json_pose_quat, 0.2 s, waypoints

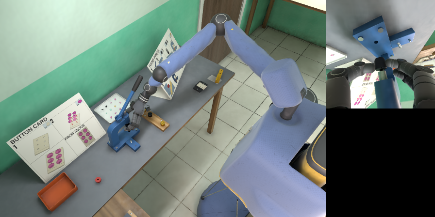R 711 334 97, 5 74 -67, -93 28 23, 32, tips 0 -23 159, 15 20 161, -15 44 168. Camera -38 702 1238, 47 -41 -78, -69 -73 -3
{"arm": {"position": [0.711, 0.334, 0.097], "rotation": [0.248, -0.509, 0.761, 0.318], "gripper": 0.032, "thumb": [0.000, -0.023, 0.159], "index": [0.015, 0.020, 0.161], "middle": [-0.015, 0.044, 0.168]}}

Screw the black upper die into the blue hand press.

{"arm": {"position": [0.710, 0.336, 0.097], "rotation": [0.228, -0.548, 0.735, 0.329], "gripper": 0.017, "thumb": [0.000, -0.018, 0.156], "index": [0.015, 0.012, 0.158]}}
